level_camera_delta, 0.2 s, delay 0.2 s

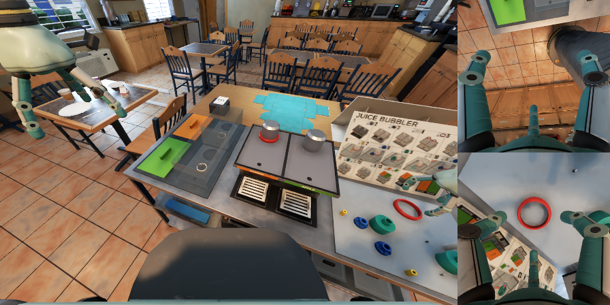R 721 522 265, 0 100 -1, -100 0 2, 98, tips 0 -57 147, 49 28 147, -49 28 147. L -321 179 298, 0 100 0, 100 0 0, 142, tips 0 82 147, 71 -41 147, -71 -41 147. Base. Camera 616, 0 72 69, 100 0 0

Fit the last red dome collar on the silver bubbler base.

R501521500500500500501t500500500i501500500m500500500 L500500500500500500500 B500500500
